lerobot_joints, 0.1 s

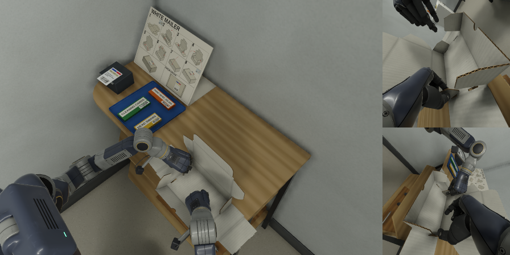R joints 39 57 -51 115 63 -89 -34, 469 -98 957, 45 -7 -89, 21 98 3, 24, tips 15 20 124, 15 74 125, 7 43 75, -10 40 66, -22 39 59. L joints 34 51 -53 94 60 -75 -49, 556 86 885, 42 1 -91, -21 97 -9, 0, tips 11 -42 123, 16 -53 126, 6 -45 63, -10 -43 56, -22 -41 51. Torso joints 478. Base. Camera 138 -393 2019, 41 43 -80, 73 -68 0
{"right_j1.pos": 38.9, "right_j2.pos": 57.5, "right_j3.pos": -50.7, "right_j4.pos": 114.8, "right_j5.pos": 62.8, "right_j6.pos": -89.3, "right_j7.pos": -33.8, "right_grip.pos": 25, "right_thumb_x.pos": 14.9, "right_thumb_y.pos": 19.8, "right_thumb_z.pos": 124.1, "right_index_x.pos": 14.8, "right_index_y.pos": 74.3, "right_index_z.pos": 125.4, "right_middle_x.pos": 6.5, "right_middle_y.pos": 43.3, "right_middle_z.pos": 74.6, "right_ring_x.pos": -9.8, "right_ring_y.pos": 40.4, "right_ring_z.pos": 65.7, "right_little_x.pos": -21.7, "right_little_y.pos": 39.1, "right_little_z.pos": 59.3, "left_j1.pos": 33.8, "left_j2.pos": 51.5, "left_j3.pos": -52.5, "left_j4.pos": 94.0, "left_j5.pos": 59.9, "left_j6.pos": -75.1, "left_j7.pos": -49.4, "left_grip.pos": 0, "left_thumb_x.pos": 11.3, "left_thumb_y.pos": -42.2, "left_thumb_z.pos": 122.6, "left_index_x.pos": 16.4, "left_index_y.pos": -52.7, "left_index_z.pos": 125.7, "left_middle_x.pos": 6.3, "left_middle_y.pos": -45.5, "left_middle_z.pos": 62.6, "left_ring_x.pos": -10.1, "left_ring_y.pos": -43.0, "left_ring_z.pos": 55.7, "left_little_x.pos": -21.7, "left_little_y.pos": -41.3, "left_little_z.pos": 51.3, "t1.pos": 477.5, "forward.pos": 0.0, "left.pos": 0.0, "turn_left.pos": 0.0}

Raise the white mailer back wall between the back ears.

{"right_j1.pos": 45.5, "right_j2.pos": 52.6, "right_j3.pos": -51.4, "right_j4.pos": 122.3, "right_j5.pos": 60.1, "right_j6.pos": -87.4, "right_j7.pos": -38.8, "right_grip.pos": 25, "right_thumb_x.pos": 15.2, "right_thumb_y.pos": 20.1, "right_thumb_z.pos": 124.8, "right_index_x.pos": 14.8, "right_index_y.pos": 73.7, "right_index_z.pos": 125.4, "right_middle_x.pos": 6.5, "right_middle_y.pos": 43.3, "right_middle_z.pos": 74.7, "right_ring_x.pos": -9.8, "right_ring_y.pos": 40.4, "right_ring_z.pos": 65.8, "right_little_x.pos": -21.5, "right_little_y.pos": 39.1, "right_little_z.pos": 59.3, "left_j1.pos": 33.4, "left_j2.pos": 51.0, "left_j3.pos": -53.3, "left_j4.pos": 92.1, "left_j5.pos": 59.8, "left_j6.pos": -75.0, "left_j7.pos": -50.4, "left_grip.pos": 0, "left_thumb_x.pos": 19.0, "left_thumb_y.pos": -70.8, "left_thumb_z.pos": 108.0, "left_index_x.pos": 23.0, "left_index_y.pos": -20.2, "left_index_z.pos": 107.3, "left_middle_x.pos": 6.3, "left_middle_y.pos": -45.5, "left_middle_z.pos": 62.5, "left_ring_x.pos": -10.2, "left_ring_y.pos": -43.4, "left_ring_z.pos": 55.4, "left_little_x.pos": -21.4, "left_little_y.pos": -41.3, "left_little_z.pos": 51.4, "t1.pos": 476.8, "forward.pos": 0.0, "left.pos": 0.0, "turn_left.pos": 0.0}
